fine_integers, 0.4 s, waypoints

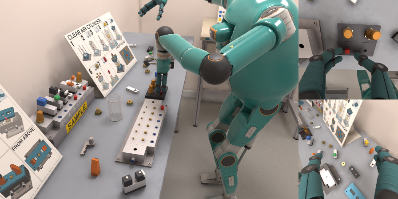R 459 -362 1072, 58 49 -65, 64 -77 0, 126, tips 0 -75 146, 12 74 147, -12 74 147. L 420 161 890, 0 0 -100, -25 -97 0, 28, tips 0 23 146, 12 -22 147, -12 -22 146. Base. Camera 512 1128 1438, -3 -85 -53, -100 3 0
45903,-36191,107224,-24630,-8929,-11261,12610,0,-7495,14556,1152,7367,14673,-1151,7367,14673,42021,16084,89027,31157,-3943,63,2805,0,2311,14558,1151,-2201,14683,-1152,-2206,14640,0,0,0

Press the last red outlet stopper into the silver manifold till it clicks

45909,-36117,107217,-24518,-8951,-11230,12610,0,-7487,14560,1151,7360,14675,-1151,7361,14675,42021,16084,88427,31233,-3713,107,2850,0,2306,14511,1152,-2216,14615,-1152,-2219,14635,20,2,0
